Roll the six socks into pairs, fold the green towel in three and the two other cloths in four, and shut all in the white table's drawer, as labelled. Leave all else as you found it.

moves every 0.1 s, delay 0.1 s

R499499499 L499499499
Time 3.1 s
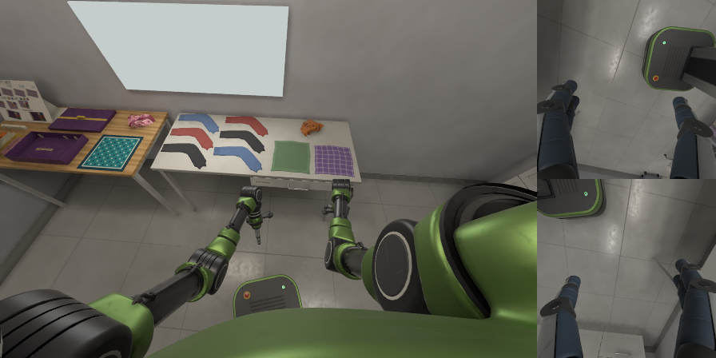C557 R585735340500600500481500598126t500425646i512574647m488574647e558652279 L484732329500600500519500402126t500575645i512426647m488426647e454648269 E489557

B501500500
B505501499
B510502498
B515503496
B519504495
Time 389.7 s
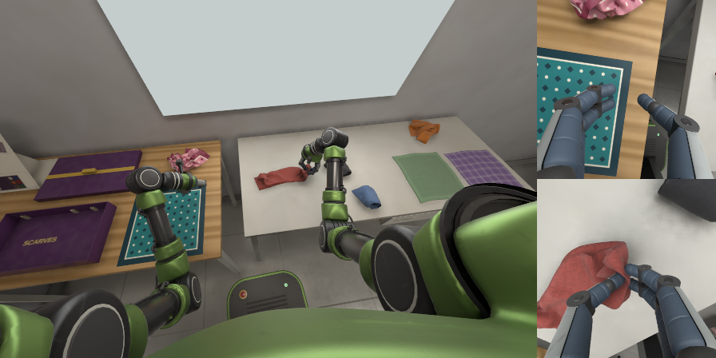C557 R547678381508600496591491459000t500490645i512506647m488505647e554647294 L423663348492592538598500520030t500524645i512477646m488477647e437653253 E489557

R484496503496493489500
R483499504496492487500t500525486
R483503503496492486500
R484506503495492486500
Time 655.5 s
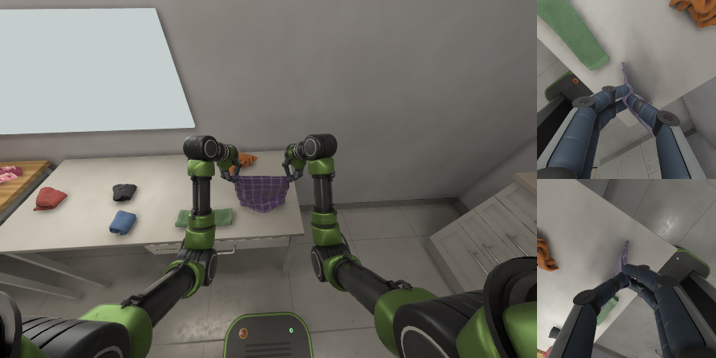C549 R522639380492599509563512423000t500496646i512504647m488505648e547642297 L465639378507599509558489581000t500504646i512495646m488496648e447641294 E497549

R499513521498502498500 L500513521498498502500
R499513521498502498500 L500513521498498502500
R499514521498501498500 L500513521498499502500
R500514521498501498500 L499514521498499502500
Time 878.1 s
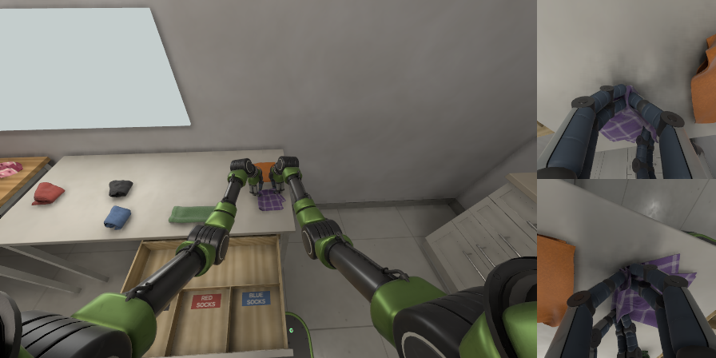C548 R510693404495599490546494411003t500489646i512512647m488506648e540632309 L487693399513598488545505589000t500510647i512492648m488494649e456632305 E497549

Lt500490496i500507496m500509496
Lt500488496i500508496m500511496
Lt500489496
hold
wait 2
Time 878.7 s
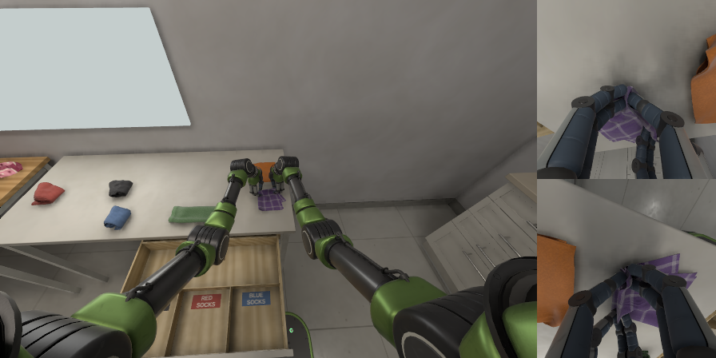C549 R509693404495599490546494411001t500491646i512510646m488507647e540632309 L487693399514598488546504589000t500509646i512492648m488493648e456632305 E497549

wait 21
R501497498t500510496i500493498m500490496 L500498499t500488495i500510496m500512495
R501493498t500513494i500490497m500488495 L500493499t500485493i500512495m500514494
R501488498t500514493i500490496 L500488498t500484492i500513494m500515493
R500483497 L500482498t500486494i500512495m500513494
R500480496 L500480497t500490496i500509497m500510496
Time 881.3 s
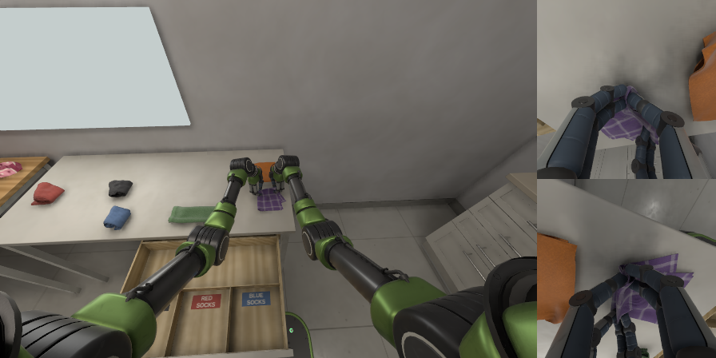C549 R510691403495599490546494411000t500493645i512507646m488507647e540633308 L487691398514598488546504589000t500509646i512492648m488494648e456632304 E497549

R500479495t500512494 L500478497t500491497i500508497m500509497
R500479494m500487494 L500479497m500509496
R500479494 L500479497t500491496
R500480495502500501500 L500480497502500499500
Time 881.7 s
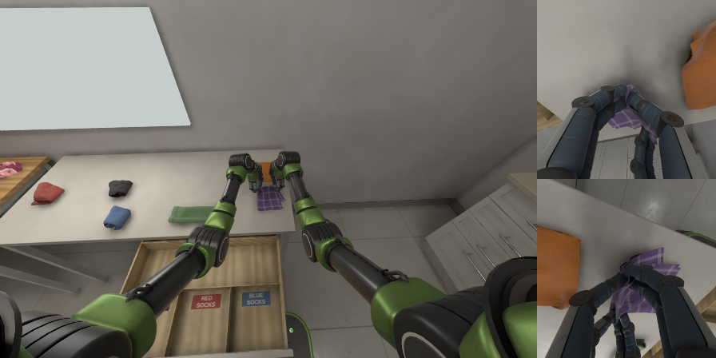C549 R510685402495599491546494411000t500493645i512507645m488507647e540634307 L487685398514598488546504589000t500509647i512492648m488494648e456633303 E497549

R500480495503499502500 L499480496504500498500
R501480494505499504500 L499480496505500497500
R501479494506499505500 L499480496506501497500
R501480493506499506500 L500479496507501497500
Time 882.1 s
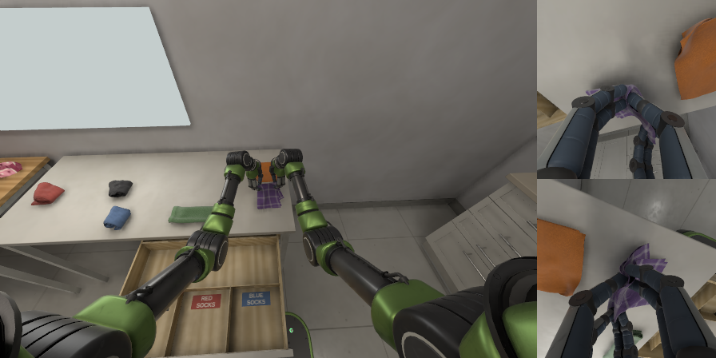C549 R510678400492600494547499411000t500493645i512507645m488507647e541636305 L487678397516598492546499589000t500510646i512492648m488494648e455635301 E497549

R501480494506499506500 L500480496507501497500
R501480494506498505500 L499480496507501497500
R501480494507498505500 L499480497507501497500
R501480493507498505500 L499480497507501497500
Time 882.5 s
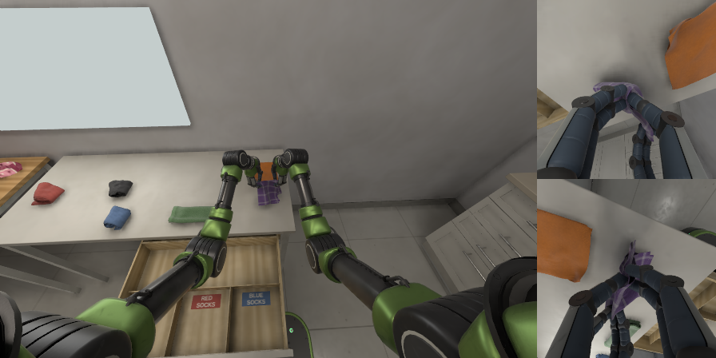C549 R510672399486599502548508412000t500493645i512507645m488507647e543639301 L487672396519598500547491588000t500510646i512492648m488494648e454638298 E497549

R501480493506499506500 L500480497507501497500
R501480493506499506500 L500480496507501497500
R501481493506499506500 L499481496507501498500
R501484495505499504500 L499483497506501498500
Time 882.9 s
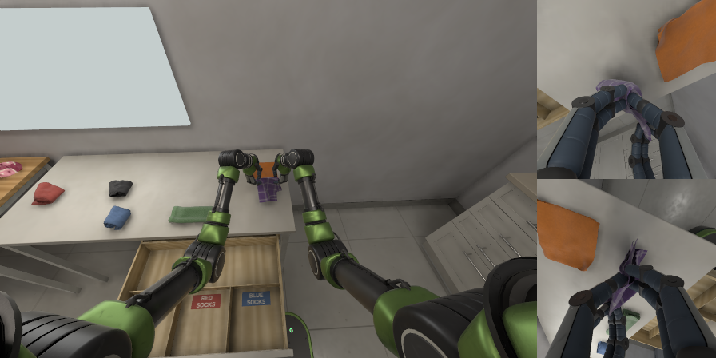C549 R510665397479597509548518414000t500493645i512507645m488507647e545642297 L487665396522597508547482586000t500510646i512492648m488494648e453640295 E497549

R501488496504499503500 L500488497505500498500
L500493498
R500496498
hold
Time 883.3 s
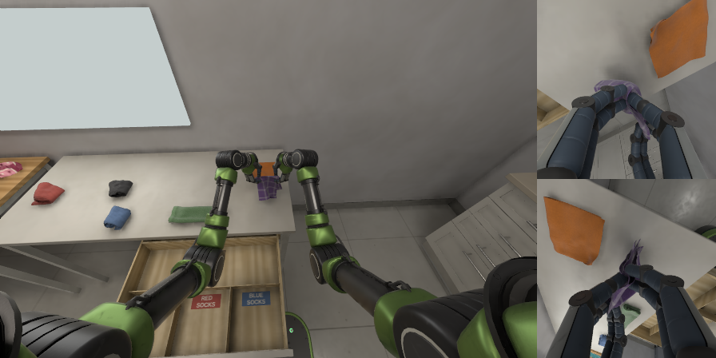C549 R510662396476596513548523416000t500493645i512507645m488507647e546644295 L487662395524596513547477585000t500510646i512492648m488494648e452642293 E497549

hold
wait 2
R500497496 L500496496
R501493493 L499493492
R501489489 L499489488
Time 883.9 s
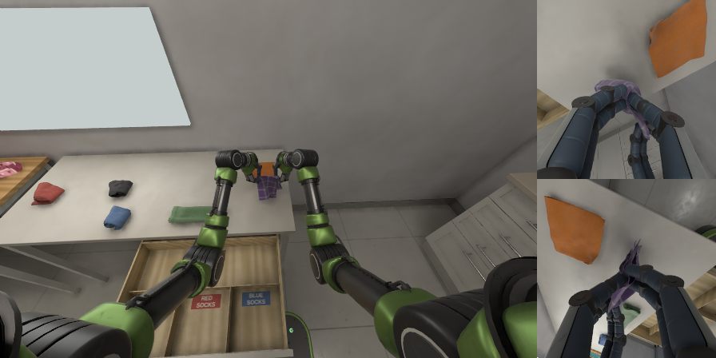C549 R510661396476596513548523416000t500493645i512507645m488507647e546644295 L487661395524596513547477585000t500510646i512492648m488494648e452642293 E497549

R501486486 L499487486
R501485484 L499485484
R502485484 L498485484
R502488487 L498487487
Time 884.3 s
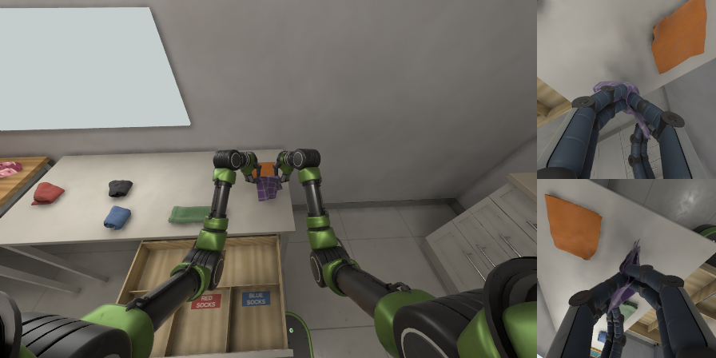C549 R510657392476596513548523416000t500493645i512507645m488507647e546645293 L486657391524596513547476585000t500510646i512492648m488494648e452643291 E497549

R501490490 L499490491
hold
L500497497
hold
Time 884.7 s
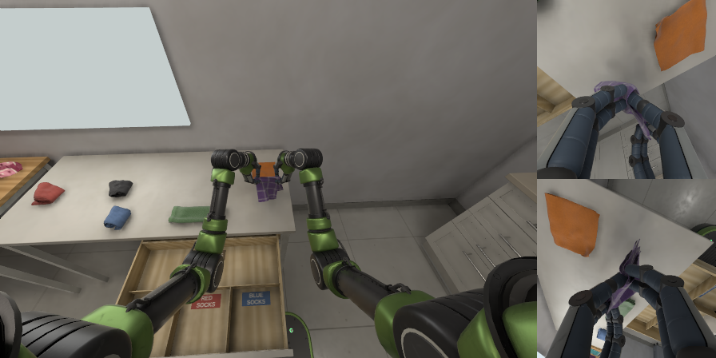C549 R511654389476596513548523416000t500493645i512507645m488507647e546645292 L486654388524596513547477585000t500510646i512492648m488495648e452644290 E497549

hold
hold
hold
B498502500
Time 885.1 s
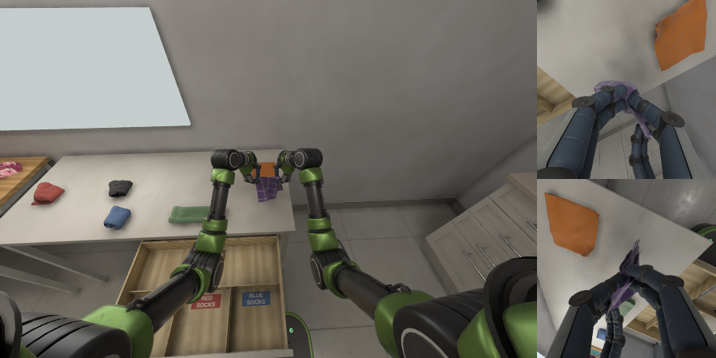C549 R511654389476596513548523416000t500493645i512507645m488507647e546645292 L486654388524596513547477585000t500510646i512492648m488495648e452644290 E497549

B493507500
B484514500
B475522499
B467529499
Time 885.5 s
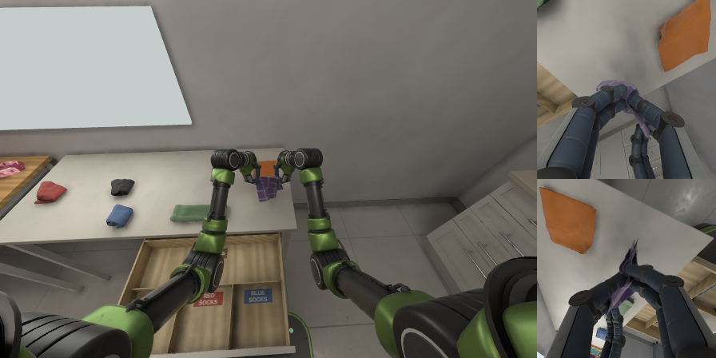C549 R510654388476596512548523415000t500493645i512507645m488507647e546645291 L485654387524596513547477585000t500510646i512492648m488495648e452644289 E497549

B461535499
B456540500
B452544499
B449546499
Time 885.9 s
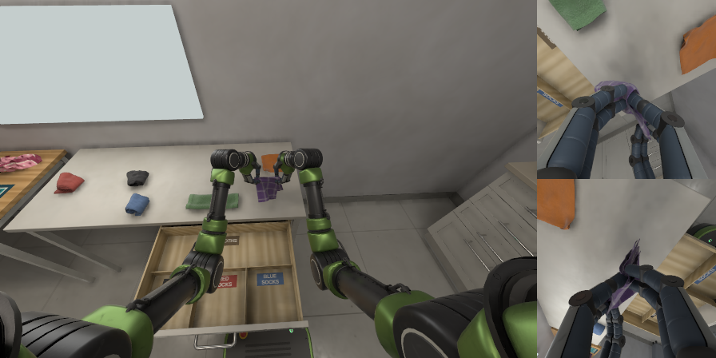C549 R511654389476596513548523416000t500493645i512507645m488507647e546646292 L486654388524596513547477585000t500510646i512492648m488495648e452644289 E497549

B447547499
B447547499
B449546499
B452543499
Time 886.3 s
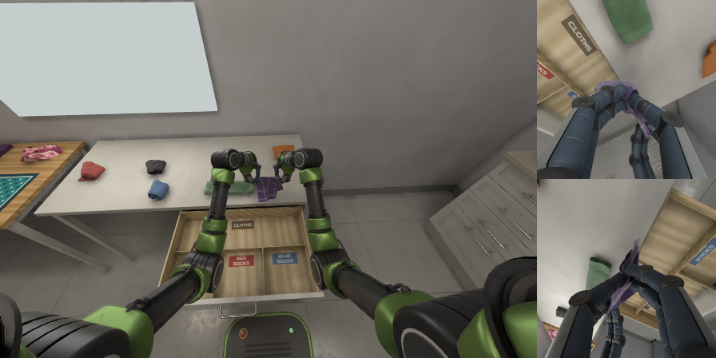C549 R511654389476596513548523416000t500493645i512507645m488507647e548646295 L486654388524596513547477585000t500510646i512492648m488495648e454644292 E497549

B457538500
B463533500
B470527500
L502500500 B478520499
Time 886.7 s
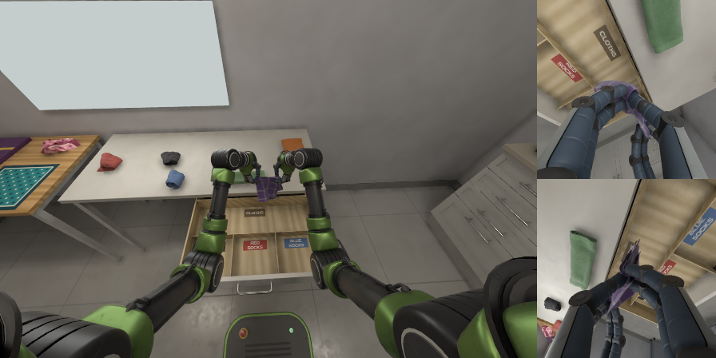C548 R511654390476596513548523416000t500493645i512507645m488507647e547645293 L486654389525596513547476585000t500510646i512492648m488495648e453644291 E497549

B486513499
hold
hold
hold
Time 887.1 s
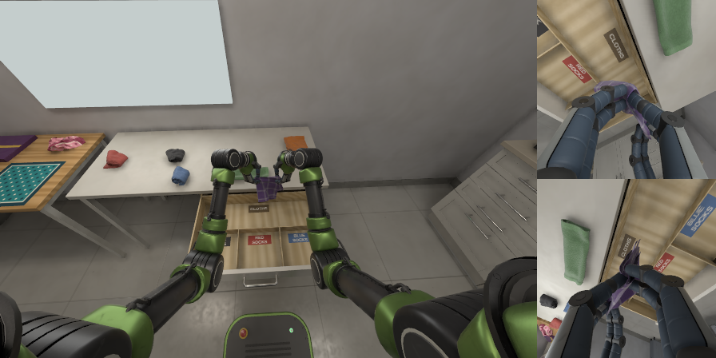C548 R511654390476596513548523416000t500493645i512507645m488507647e547645293 L486654389524596513547476585000t500510646i512492648m488495648e453644290 E497549

hold
hold
hold
hold
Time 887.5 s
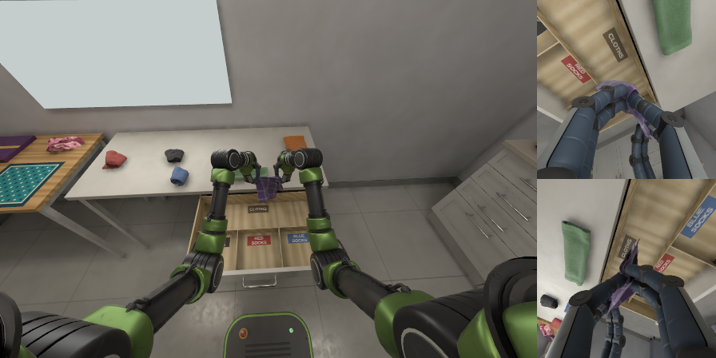C549 R511654389476596513548523416000t500493645i512507645m488507647e546645292 L486654388524596513547476585000t500510646i512492648m488495648e452644289 E497549

hold
hold
hold
hold
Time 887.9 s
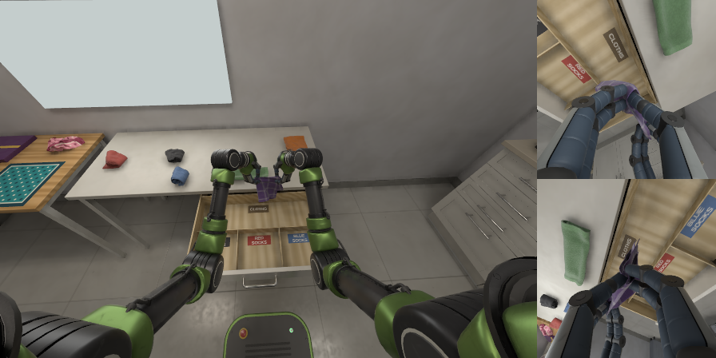C549 R511654389476596513548523416000t500493645i512507645m488507647e546645292 L486654388524596513547477585000t500510646i512492648m488495648e452644289 E497549

hold
hold
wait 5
R500502491 L500502491
R500505482500499500500 L499505482500499500500
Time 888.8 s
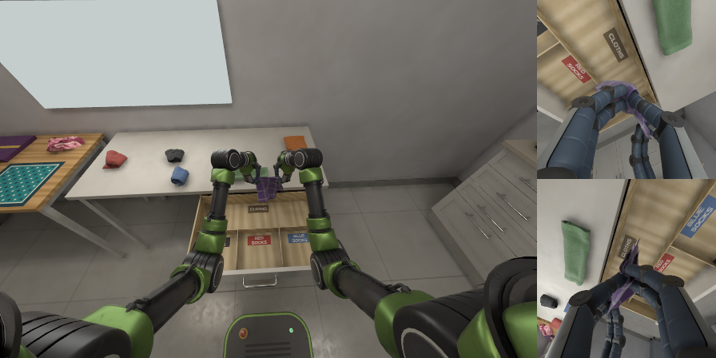C549 R511654389476596513548523416000t500493645i512507645m488507647e546645292 L486654388524596513547477585000t500510646i512492648m488495648e452644289 E497549

R499511471500498500500 L499511471500498500500
R499514465500497500500 L499514464500497500500
R499518462500497500500 L499518461
R499521462 L498520461500498500500
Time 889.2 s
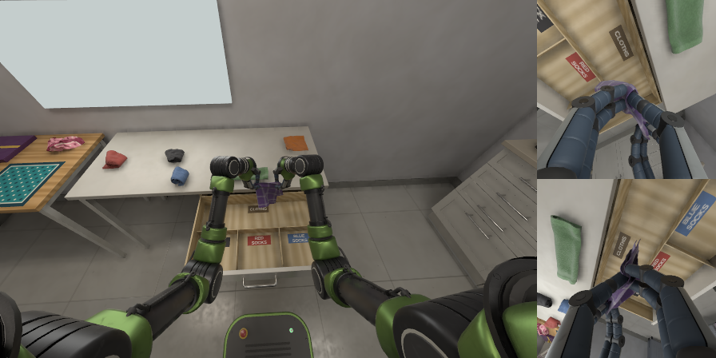C549 R511657382476596512550523416000t500493645i512507645m488507647e547649285 L486657381524596514545477586000t500510646i512492648m488495648e451648282 E497549

R498523463500498500500 L497523462
R498526464 L497526464
R497527465 L497528465
R497529466 L497529466
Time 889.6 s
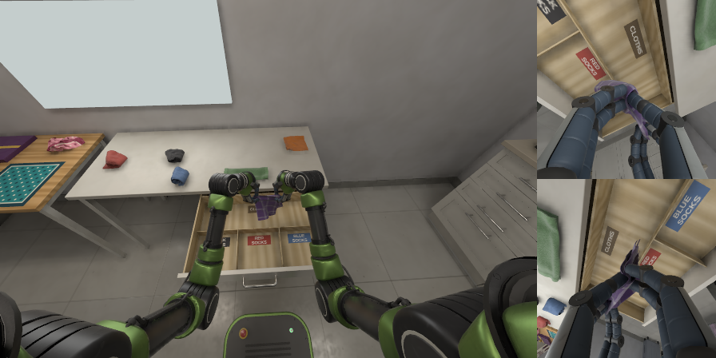C549 R510664370475596512552523418000t500493645i512507645m488507647e549654273 L485664368524596514544476587000t500510646i512492648m488495648e449653269 E497549

R497531468 L497531468
R497533471 L498533471
R498536476 L498536476
R499538480 L498538480
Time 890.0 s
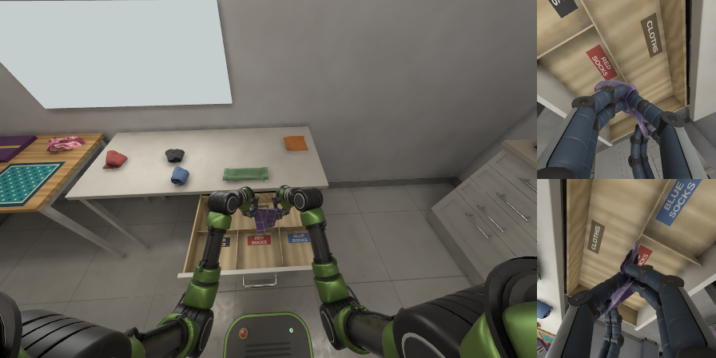C548 R509675359475596512552523418000t500493645i512507645m488507647e551657260 L484675358524596514544476587000t500510646i512492648m488495648e447656256 E497549

R500541485 L499541485
R500541489 L500541489
R500534493 L500535493
R500526496 L500526496
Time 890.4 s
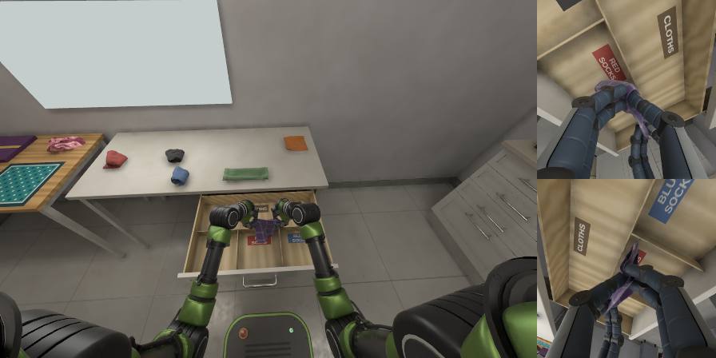C548 R509688354475596512552523418000t500493645i512507645m488507647e553658252 L484688353524596514544477587000t500510646i512492648m488495648e445658248 E497549

R500518501 L500517501
R500513505 L500513505
R500512510 L499512510
R500512513 L499513514
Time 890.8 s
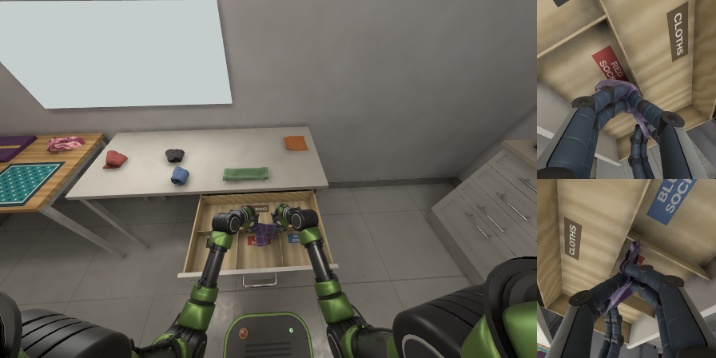C548 R509696354475596512552523418000t500493645i512507645m488507647e553658250 L484696353524596514544477587000t500510646i512492648m488495648e445658246 E497549

R500513516 L499513517
R500513518 L500513517
R500512519 L500511518
R500510519500500500500 L500510519
